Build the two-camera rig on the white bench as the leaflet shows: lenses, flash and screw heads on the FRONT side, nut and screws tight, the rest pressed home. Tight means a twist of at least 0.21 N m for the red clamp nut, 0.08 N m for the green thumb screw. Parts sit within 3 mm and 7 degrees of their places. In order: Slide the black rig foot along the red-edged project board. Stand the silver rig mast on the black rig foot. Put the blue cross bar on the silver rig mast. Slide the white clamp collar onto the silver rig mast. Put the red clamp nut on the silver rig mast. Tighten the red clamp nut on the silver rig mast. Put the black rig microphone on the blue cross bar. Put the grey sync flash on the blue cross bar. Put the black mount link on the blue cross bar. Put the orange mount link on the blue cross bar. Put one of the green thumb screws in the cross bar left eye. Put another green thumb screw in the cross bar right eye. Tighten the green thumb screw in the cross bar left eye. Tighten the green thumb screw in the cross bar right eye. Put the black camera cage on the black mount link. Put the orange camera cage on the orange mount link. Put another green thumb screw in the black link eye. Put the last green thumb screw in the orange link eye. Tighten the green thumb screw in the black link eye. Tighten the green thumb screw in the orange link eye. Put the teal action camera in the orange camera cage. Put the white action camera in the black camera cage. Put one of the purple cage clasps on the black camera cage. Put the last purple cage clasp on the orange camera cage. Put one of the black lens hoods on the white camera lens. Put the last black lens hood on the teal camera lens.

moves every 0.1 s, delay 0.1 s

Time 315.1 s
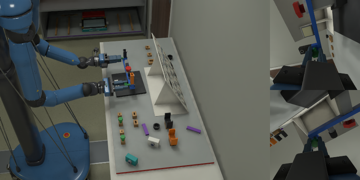C544 R490804579598501519484456588020e383767519 L479804638598499519491586551020e353765631

R501501502554501510500 L501501502553500510500
R501501502553501510500 L501501502553500510500
R501500502554501510500 L501502503554500511500
R501500502554501510500 L501502502554500510500
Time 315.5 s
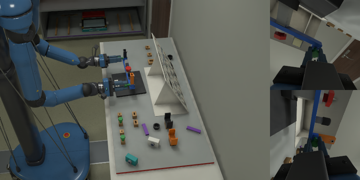C544 R490805579598501519496404527020e383767519 L479804638598500519482519597020e352765631

R501500502553501510500 L500501502553500510500
R501501501553501510500 L501501502553500510500
R501501501554501510500 L501501502554500510500
R501500502554501511500 L500501502554500510500
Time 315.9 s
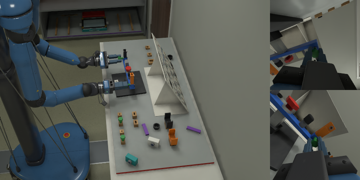C544 R490805579598500519510415448020e383767519 L479804638598500519485440578020e352765631

R502500502554501511500 L501501502554500510500
R501501501554501511500 L501501502554500510500
R501501501554501511500 L500501501554500510500
R501501501553501510500 L500501501554500510500
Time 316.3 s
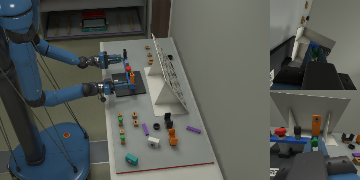C544 R490804579598500519519484403020e383767519 L479804639598500519498400508020e352765631

R501501501553501511500 L501501501553500510500
R501501501554501511500 L501501502553501510500
R501501501540501508500 L500501502539501507500
R501501501517500504500 L500501502518500503500
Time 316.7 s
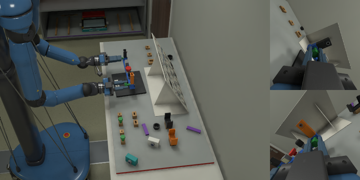C544 R490804579598500519515560421020e383767519 L479804639598500519512425435020e353765631

R501501501503500501500
hold
R501501501500500500514 L500501501500500499514
hold
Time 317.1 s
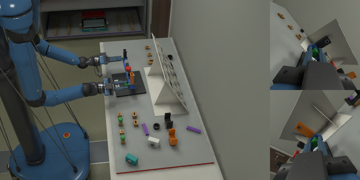C544 R490804579598500519514566426020e383767519 L479804639598500519514431429020e353765631

hold
L501501502499501500500
hold
hold
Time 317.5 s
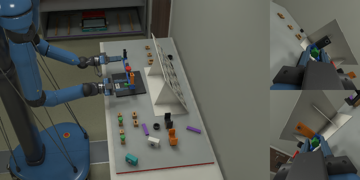C544 R490804579598500519514566426034e383767519 L479804638598500519513431429034e352765631

hold
R500501501485500498500 L501502502486500497500
R500501501463500493500 L501502502464500493500
R501501501450500490500 L501502502450500491500
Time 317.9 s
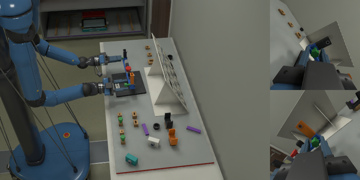C544 R490804579598501519516552416034e383767519 L479804638598499519511419442034e353765631

R501501501447500490500 L501501502447500490500
R501501501446500490500 L501501502446500489500
R501501501446500490500 L501502502446500489500
R501501501447500490500 L500502502446500490500
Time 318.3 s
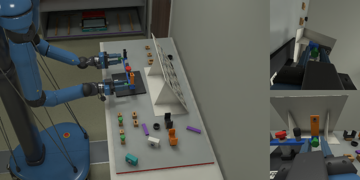C544 R490804579598500519518473406034e383767519 L479804638598499519495402519034e353765631

R501501502446500490500 L500501502446500490500
R500501502446500490500 L501501502446500490500
R500501501446500490500 L501502503446500490500
R501501501446500490500 L501502503447500489500
